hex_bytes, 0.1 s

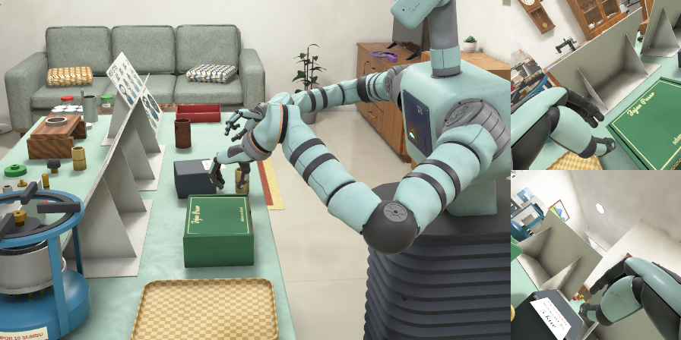R -73 535 1701, -60 70 -38, -60 -71 -38, 8, tips 13 25 104, 13 54 105, 5 36 62. L -56 480 1192, -6 95 32, 99 10 -11, 26, tips 13 -18 105, 18 -56 105, 3 -56 105. Base. Camera 1468, 0 35 94, 100 0 0

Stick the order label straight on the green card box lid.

7F17EE7FB800800800DA0800800800800800800800800800800800800800800800C8A8007EC800800813800800813800800800800
